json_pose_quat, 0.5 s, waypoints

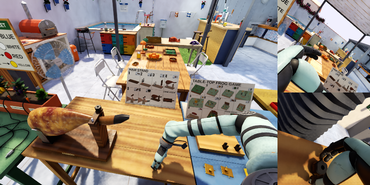R 311 -236 20, -1 0 -100, -43 90 0, 42, tips 13 12 104, 18 67 105, 4 67 106. L 570 306 458, -7 -100 -6, -100 7 -6, 81, tips 12 18 99, 18 -97 100, 4 -98 101. Base. Head -21 34. Camera 100 -31 677, 75 -30 -59, -36 -93 2
{"right": {"position": [0.311, -0.236, 0.020], "rotation": [0.002, 0.219, -0.976, -0.001], "gripper": 0.042, "thumb": [0.013, 0.012, 0.104], "index": [0.018, 0.067, 0.105], "middle": [0.004, 0.067, 0.106]}, "left": {"position": [0.570, 0.306, 0.458], "rotation": [0.486, 0.482, -0.546, 0.483], "gripper": 0.081, "thumb": [0.012, 0.018, 0.099], "index": [0.018, -0.097, 0.100], "middle": [0.004, -0.098, 0.101]}, "base": [0.000, 0.000, 0.000], "head": [-0.367, 0.592]}

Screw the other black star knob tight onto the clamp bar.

{"right": {"position": [0.312, -0.236, 0.020], "rotation": [0.002, 0.218, -0.976, -0.001], "gripper": 0.032, "thumb": [0.013, 0.017, 0.104], "index": [0.018, 0.061, 0.105], "middle": [0.004, 0.062, 0.106]}, "left": {"index": [0.018, -0.098, 0.099], "middle": [0.003, -0.098, 0.101]}, "head": [-0.368, 0.594]}
